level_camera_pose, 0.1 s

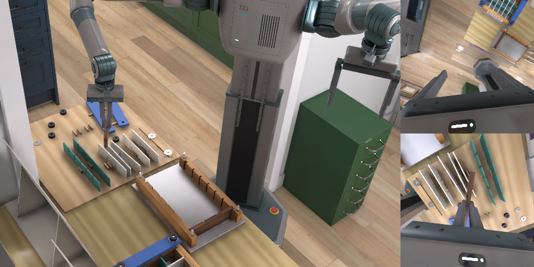R -257 1313 1574, 0 100 0, -100 0 -8, 11. L 486 867 1170, 0 100 0, -96 0 28, 128. Base. Camera 2320, 5 65 76, 100 -7 0
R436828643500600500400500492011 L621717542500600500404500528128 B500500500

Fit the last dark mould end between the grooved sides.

R455828631500600500403500525000 L622717543500600500404500528128
